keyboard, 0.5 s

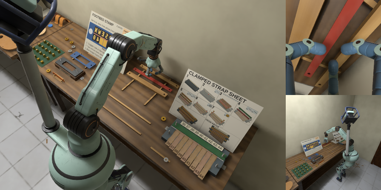R 67 1070 1011, 0 100 -1, 63 1 77, 28, tips 0 -22 133, 19 11 133, -19 11 133. Base. Camera 1954, 0 79 61, 100 0 0

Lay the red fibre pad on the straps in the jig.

> a1 f16 w2
